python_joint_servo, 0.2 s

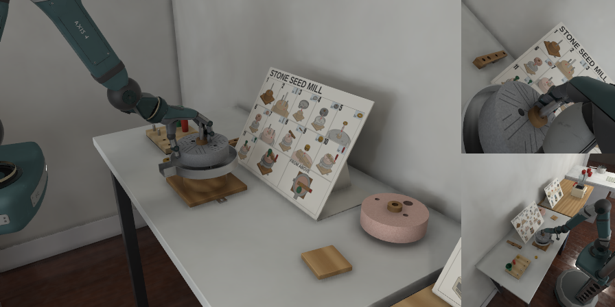R joints -16 15 139 -26 -4, 512 143 134, 25 3 -97, 92 32 25, 78, tips 15 -1 125, 24 92 126, 6 92 126. Torso joints 659. Base. Camera 365 -887 579, 21 88 -42, 97 -25 -5
arm.servo_j([-0.279, 0.260, 2.431, -0.450, -0.065])
arm.gripper.move(0.078)
arm.move_thumb(0.015, -0.001, 0.125)
arm.move_index(0.024, 0.092, 0.126)
arm.move_middle(0.006, 0.092, 0.126)
torso.move(0.659)
base.move(0.000, 0.000, 0.000)

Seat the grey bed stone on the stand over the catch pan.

arm.servo_j([-0.280, 0.266, 2.440, -0.477, -0.063])
arm.gripper.move(0.063)
arm.move_thumb(0.018, 0.041, 0.120)
arm.move_index(0.020, 0.068, 0.125)
arm.move_middle(0.008, 0.079, 0.124)
